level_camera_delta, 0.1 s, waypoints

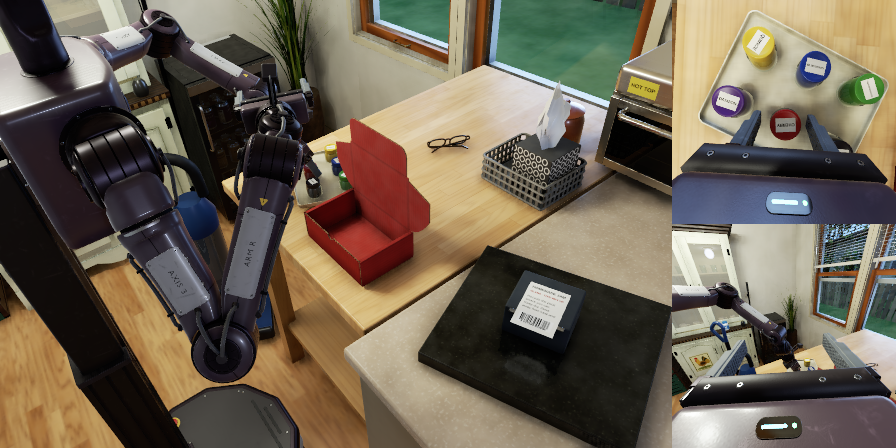R -166 424 904, -16 7 99, 99 -3 16, 110. L -165 844 1267, 33 92 22, 55 0 -83, 65. Base. Camera 887, -7 64 76, 99 10 0

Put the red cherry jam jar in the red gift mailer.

R500500500500500500500 L499502499501501499468 B500501500
